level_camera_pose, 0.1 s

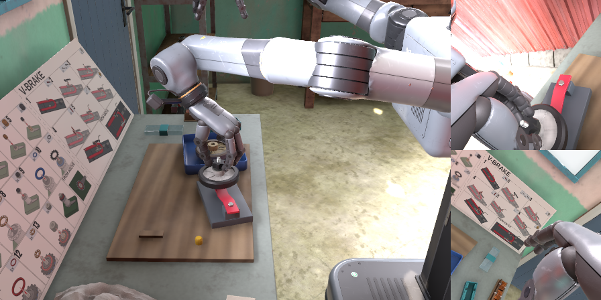R -15 249 1146, 0 100 0, -100 0 3, 96, tips 17 -13 122, 29 106 123, 6 107 125, -18 107 121. L -21 483 799, 0 100 0, -93 0 37, 25, tips 18 -24 124, 25 -65 125, 6 -64 125, -14 -43 56. Camera 581, -1 49 87, 100 1 0
R496562536500600500400500503096t500500500i500500500m500500500r500500500 L495621450500600500407500537025t500500500i500500500m500500500r500500500

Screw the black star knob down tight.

L495621450500600500400500493037t500504500i501491500m500491500r500501505
